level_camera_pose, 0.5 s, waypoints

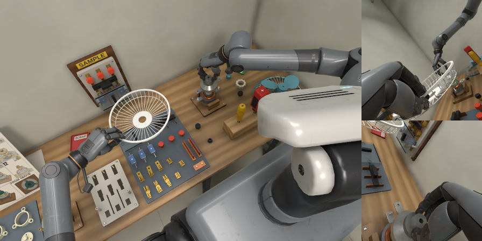R 54 744 631, 0 100 0, -91 0 42, 21, tips 16 27 123, 25 66 125, 6 63 125, -14 42 56. L -278 699 339, 43 73 53, -47 69 -56, 0, tips 17 -42 123, 24 -54 124, 6 -51 124, -14 -43 57. Base. Camera 928, -8 87 50, 100 9 0
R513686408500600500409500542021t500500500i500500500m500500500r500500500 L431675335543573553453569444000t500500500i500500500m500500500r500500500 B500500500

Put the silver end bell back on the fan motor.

R514693408500600500410500543007t502514497i499491498m500494498 L431675335544572553454569444001t509454468i497532478m501527480
